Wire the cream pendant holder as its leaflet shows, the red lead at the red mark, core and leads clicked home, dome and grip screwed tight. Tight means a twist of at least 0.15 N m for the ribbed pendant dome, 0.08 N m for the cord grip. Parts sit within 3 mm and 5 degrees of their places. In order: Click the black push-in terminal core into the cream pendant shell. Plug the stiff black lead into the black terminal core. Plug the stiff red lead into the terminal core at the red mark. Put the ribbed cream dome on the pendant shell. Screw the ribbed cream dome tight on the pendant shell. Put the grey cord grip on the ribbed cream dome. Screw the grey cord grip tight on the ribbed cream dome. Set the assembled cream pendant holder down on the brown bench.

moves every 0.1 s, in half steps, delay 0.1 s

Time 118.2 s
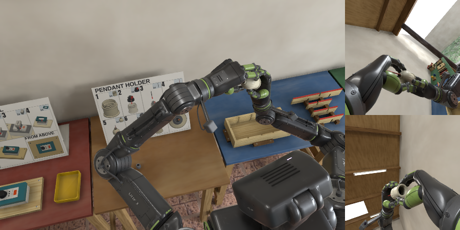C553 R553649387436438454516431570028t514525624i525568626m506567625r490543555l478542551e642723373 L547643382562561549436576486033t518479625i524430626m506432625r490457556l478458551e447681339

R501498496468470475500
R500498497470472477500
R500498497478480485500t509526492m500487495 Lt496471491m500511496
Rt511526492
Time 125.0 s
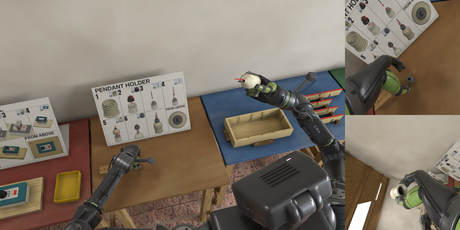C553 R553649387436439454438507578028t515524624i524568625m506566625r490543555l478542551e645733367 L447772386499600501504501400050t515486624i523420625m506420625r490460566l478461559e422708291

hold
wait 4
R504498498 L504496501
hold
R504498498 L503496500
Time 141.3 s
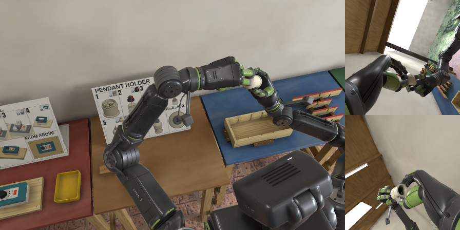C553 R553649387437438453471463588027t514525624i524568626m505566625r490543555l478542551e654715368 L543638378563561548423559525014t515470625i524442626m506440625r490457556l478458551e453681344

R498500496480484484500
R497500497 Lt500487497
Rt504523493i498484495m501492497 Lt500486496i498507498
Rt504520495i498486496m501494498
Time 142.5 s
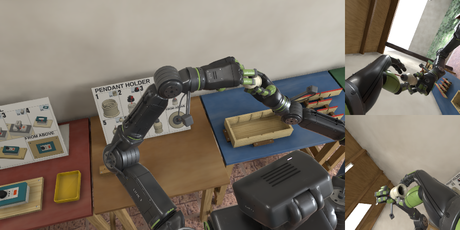C553 R553649387436439454457479588028t516524624i524568625m506566625r490543555l478542551e660709365 L543638378562561548423559524033t515478625i525431625m506430624r490458558l478459553e453681344

R498498496516512509500e486512509 L500498497494496497500r500500504l500500503
R498498496539534526500 L500498497486488489500r500499503l500500502
R497498497555552541500e441550533 L499498499481482485500r500500502
R496498499561560546500t502520495 L496498499478478482500r500500502l501500501
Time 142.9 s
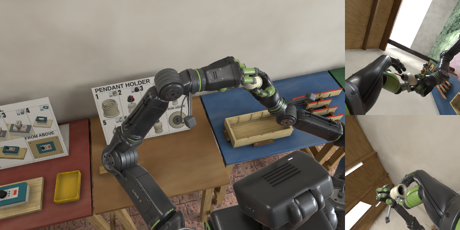C553 R554649387436439453476458588028t516524624i524568625m506566625r490543555l478542551e657713367 L543638378563562548425564515033t515477624i524430625m506429625r490459564l478460557e452681343

R497498497565562548500t502523493i497484495m500493497 L498496496477478481500l501500501
R498498496565562548500t503526492i497483495m500491497 L500496494477478481500r500500501
R500498494566562549500t503527491i497482494m500491496 L501496496478478482500l500501501
R501498496568562548500 L501498496478478482500e478480471
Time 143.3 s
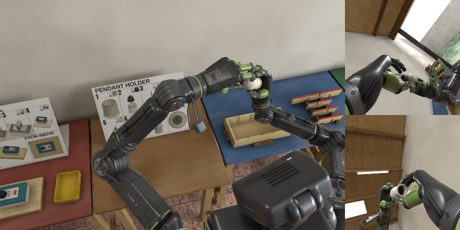C553 R553649387436439454533424556027t516524624i524568625m505565625r490543555l478542551e641723374 L543638378563561548434575491033t515477625i524430625m506429625r490459566l479460558e446680338

R500496497568562548500 L500498497477478481500l500501501
R498496496565562548500e434476529 L500496497477478481500
R498498496565562548500 L501498496475480482500
R500498497566562546500 L503498497475480482500
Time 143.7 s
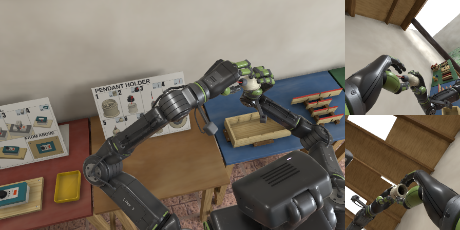C553 R553649387436439454569428499027t516524624i524568625m505565625r490543555l478542551e626722380 L542638378563561548446579471033t515477625i524430625m506429625r490459566l479461559e442675332

R501496499566562546500 L501498499475478482500
R503496497566562546500 L503498497477478484500
R501498496566560546500 L503498497478478482500
R503496497568562548500 L503498497477478481500e504478493
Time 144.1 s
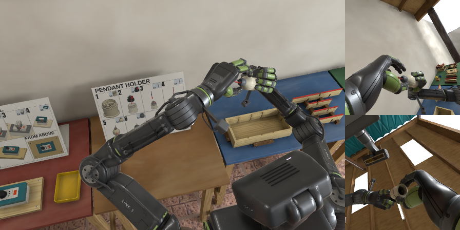C553 R553649387435439454569478432027t516525624i524568625m505565625r490543555l478542551e617714384 L542638378564561547466578447033t515477625i524430625m506429625r490459566l479461559e442671330

R501496499566562546500 L501496499477478481500
R503496497566562546500 L501496499475478482500
R501498496566562546500 L503498497475478482500
R501498496566562546500e549488492 L503498497477478484500
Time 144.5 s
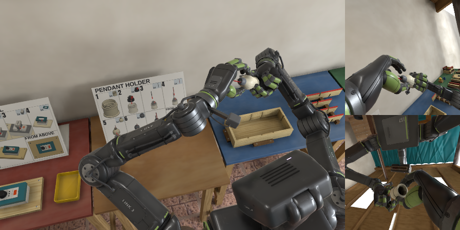C553 R553649387436439454528537411027t516525624i524568625m505565625r490543555l478542551e619706385 L542637378565560547487570430033t515477625i524430625m506429625r490459566l479461559e443667329

R501498499565562548500 L503498497477478484500
R501498499565562548500 L501498499475478482500
R501498499566564546500 L500498500477478481500
R500498497566564546500t502527491m501491497 L500498497478478482500
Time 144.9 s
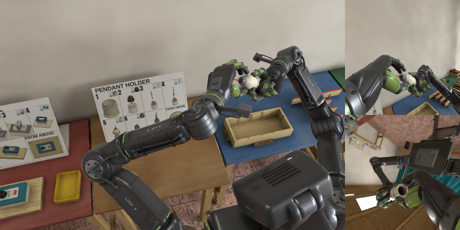C553 R553649387436438454470575441027t516525624i524568625m505565625r490543555l478542551e630706382 L543637378565559548508557418033t515477625i524430625m506429625r490459566l479461559e446661329

R500498497566564546500 L500498497477476484500
R500498497565562548500 L500498497475478482500
R500498497565562548500e544548465 L499498499475478482500
R500498497563562546500 L499498499477478484500e523472497
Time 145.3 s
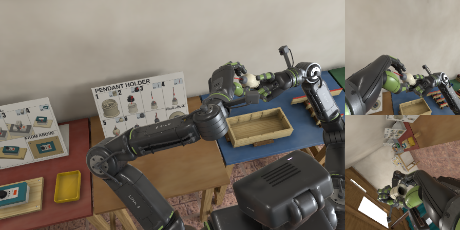C553 R553649387436439454429570505027t515525624i524568625m506566625r490543555l478542551e642714376 L543637378565558548530539413033t515477625i524430625m506429625r490459566l479461559e451656330

R500498497563562546500 L499498499477478484500
R498498496565562548500 L499498499478478482500
R500498494555554541500 L499500499481482485500
R501498496530530523500 L497500497488490492500
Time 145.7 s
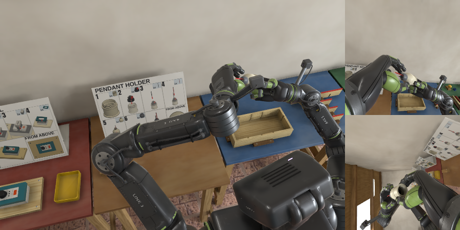C553 R553649387436439454426533558027t515525624i524568625m506566625r490543555l478542551e647726369 L543637379565558549546522414033t515477625i524430625m506429625r490459566l479461559e456651330

R500498497
Rt502525492i498483494m500492497
Rt502518495i498486496m500495498
hold
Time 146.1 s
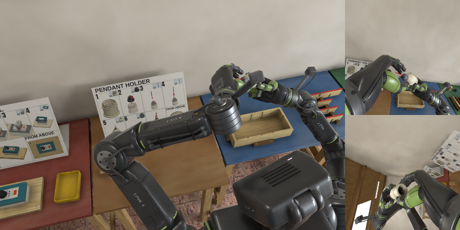C553 R553649387436439454432517571027t514525624i525568625m506566625r490543555l478542551e646731367 L542637379565558549550515415033t515477625i524430625m506429625r490459566l479461559e457650330

hold
R496498496 L500498497
hold
L500498497
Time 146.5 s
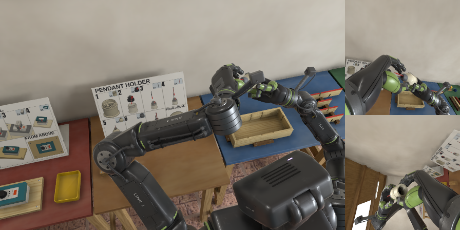C553 R553649387436439454432518571028t514524624i524568625m506566625r490543555l478542551e646730367 L543637379565558549550516415033t515477625i524430625m506429625r490459566l479461559e457650330

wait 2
L498498496
L497500494
hold
L497500497
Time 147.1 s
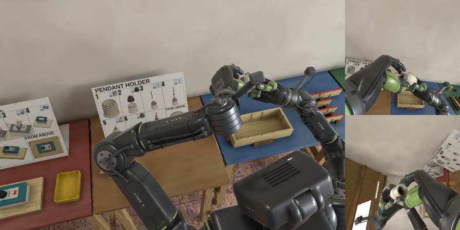C553 R553649387436439454432518571028t514524624i524568625m506566625r490543555l478542551e646730367 L543638379565558549550516415033t515477625i524430625m506429625r490459566l479461559e457650330

hold
hold
Lt500495500i500504500m501504500
Rt504519495
Lt500495500i500504500m500504500
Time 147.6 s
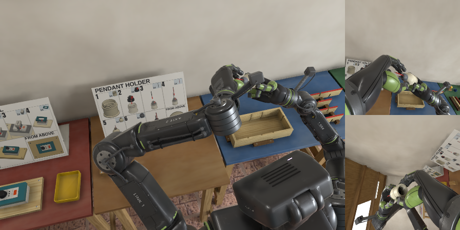C553 R553649387436439454432518571028t514524624i524568625m506566625r490543555l478542551e646730367 L542638379565558549550516415028t515475625i524432625m506431625r490459566l479461559e457650330

Lt500495500i500504500m500505500
Lt500495500i500504500
Lt500496500i500504500m500505500
Lt499500500i500505500m500505500
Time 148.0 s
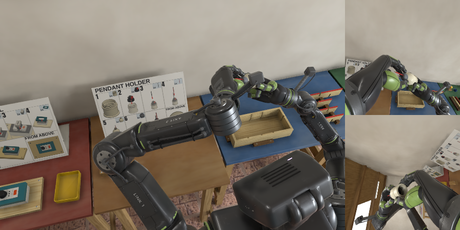C553 R553649387436439454432518571028t516524624i524568625m506566625r490543555l478542551e646730367 L542638379565558549550516415018t515470625i524437625m507436625r490459566l479461559e457650330

Li500505500m500499500
Lt500493498i500501499m500501499
Lt501486496i499502499m500503498r500500497l501499498
Lm500505498
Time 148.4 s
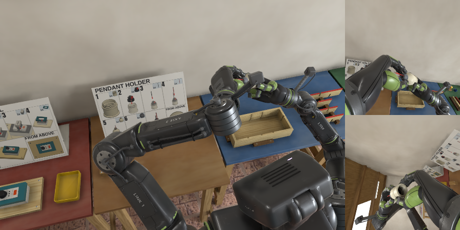C553 R553649387436439454432518571028t516524624i524568625m506566625r490543555l478542551e646730367 L542638379565558549550516415017t515469625i524438625m507437625r490459566l479461559e457650330

Lt501489497i499504498r500500497l501500497
Lt501490497i499505498r500500497l500500498
Lm499505498l500500498
Lr500500497l500500498
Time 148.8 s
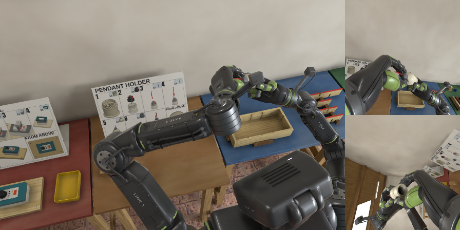C553 R553649387436438454432518571028t516524624i524568625m506566625r490543555l478542551e646730367 L542638379565558549550516415015t515468624i523438625m507437625r490459562l479461556e457650330

R497498497496496496500
R497498497473474480500 Lr500500497l500499498
R499498499448450462500
R500496497437438454500t502520494i497485495m500494498 Lr500499498l500499498
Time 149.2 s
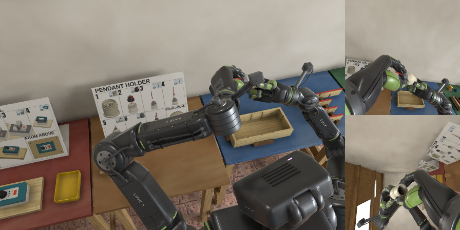C553 R553649387436439454426534558028t516524624i524568625m506566625r490543555l478542551e647728368 L542638379565558549550516415015t516468624i523438625m506437625r490460559l479460554e457650330

R500498497434436451500t502523494i497484495m500493498
R497498497434436451500t503526492i497483494m500491497
R497498497434436451500t504527491i497482494 Lt500490497r499499499l500499499
R497498497434436451500
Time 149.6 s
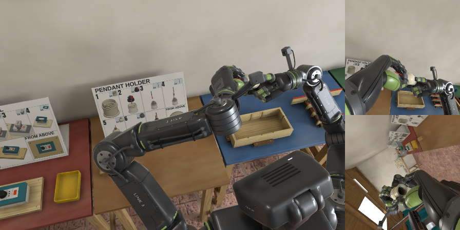C553 R553649387436439454433574495027t515524624i524568625m506566625r490543555l478542551e644715375 L542638379565558549550516415015t516468624i523438625m506437625r490459557l478459552e457650330

R497498497432434452500
R497498497432436452500 Lr500499499
R497498497434436451500
R496498496434436451500
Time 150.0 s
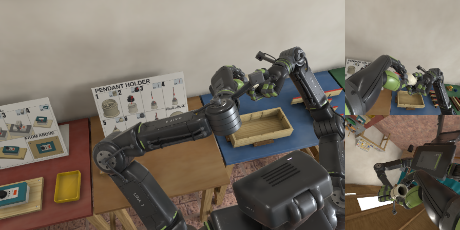C553 R553649387436438454479572433027t515524624i523568625m506566625r490543555l478542551e632706382 L542638379565558549550516415015t516468624i523438625m506437625r490458556l478458551e457650330

R494500497434436451500
R496500499432436452500
R497500497432436452500 Lt499490497i499506498
R497500497432436452500 Lm500505498
